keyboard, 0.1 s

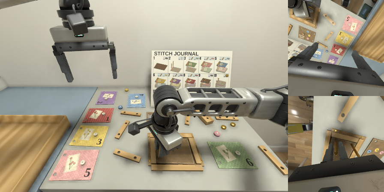R 55 392 237, 0 100 1, -46 0 89, 18. L -144 156 319, 0 100 0, -99 0 -17, 110. Base. Head -10 36. Camera 452, 0 58 81, 100 0 0

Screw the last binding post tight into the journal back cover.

R> f1 q12
